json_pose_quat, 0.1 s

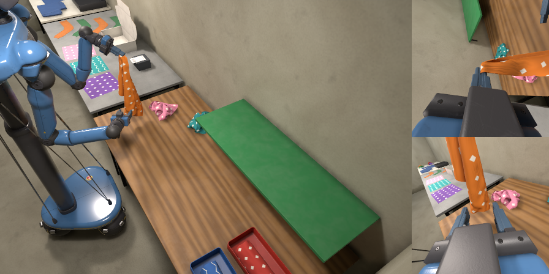R 417 -131 217, 56 79 -24, 82 -57 0, 55. L 506 23 492, 61 -67 -43, -29 32 -90, 2. Base. Camera 126 -1472 1348, 38 59 -72, 85 -52 2
{"right": {"position": [0.417, -0.131, 0.217], "rotation": [0.283, -0.698, -0.364, -0.548], "gripper": 0.055}, "left": {"position": [0.506, 0.023, 0.492], "rotation": [0.191, -0.306, 0.789, -0.498], "gripper": 0.002}, "base": [0.000, 0.000, 0.000]}

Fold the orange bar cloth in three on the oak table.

{"right": {"position": [0.417, -0.134, 0.216], "rotation": [0.284, -0.697, -0.364, -0.548]}, "left": {"position": [0.506, 0.020, 0.493], "rotation": [0.192, -0.305, 0.790, -0.496], "gripper": 0.000}, "base": [0.000, -0.017, 0.000]}
